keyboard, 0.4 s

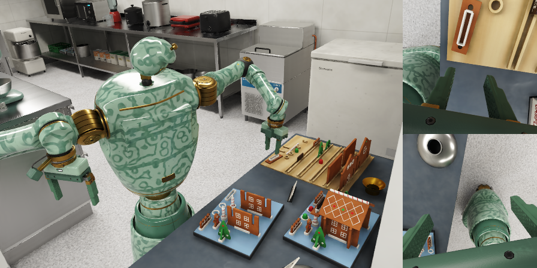R -394 549 725, 0 100 0, -96 0 29, 110. L 249 776 1274, -9 100 0, 67 6 -74, 42. Base. Camera 871, -4 47 88, 100 9 0

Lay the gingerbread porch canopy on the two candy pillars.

L> d16 f34 w46 e3 l4
